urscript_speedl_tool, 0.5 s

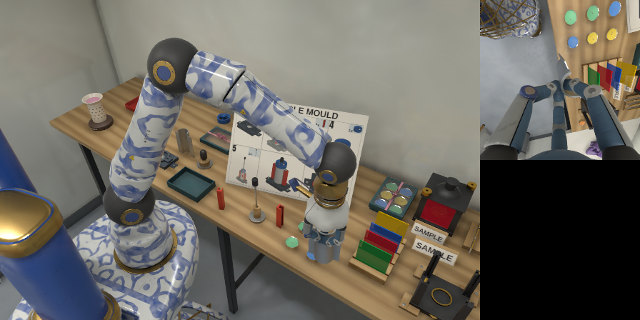R 151 677 516, 3 99 12, 98 -6 21, 0, tips 0 -6 146, 9 5 147, -5 0 144. Base. Camera 885, -3 65 76, 100 5 0

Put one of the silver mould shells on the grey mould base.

speedl(in_tool([0.000, 0.000, 0.000, 0.00, 0.00, 0.00]), a=5)
rq_move(255)
set_thumb([0.000, 0.000, 0.000])
set_index([0.000, 0.000, 0.000])
set_middle([0.000, 0.000, 0.000])
set_base([0.120, 0.261, -0.305])
